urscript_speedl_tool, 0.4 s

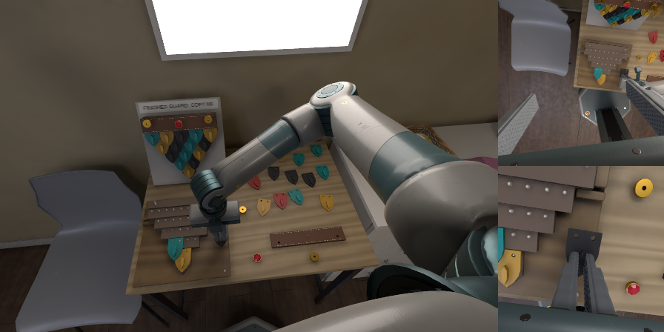R -88 704 303, 0 100 0, 99 -1 11, 9. L -361 79 377, 0 100 0, 93 0 37, 128. Base. Head -21 50. Camera 769, 0 77 64, 100 0 0

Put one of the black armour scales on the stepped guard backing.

speedl(in_tool([-0.032, -0.176, 0.023, -0.02, -0.01, -0.02]), a=5) # right
rq_move(255) # right
speedl(in_tool([0.000, -0.003, 0.000, 0.00, 0.00, 0.00]), a=5) # left
rq_move(0) # left
set_base([0.000, 0.000, 0.000])
set_head([0.00, 0.00])
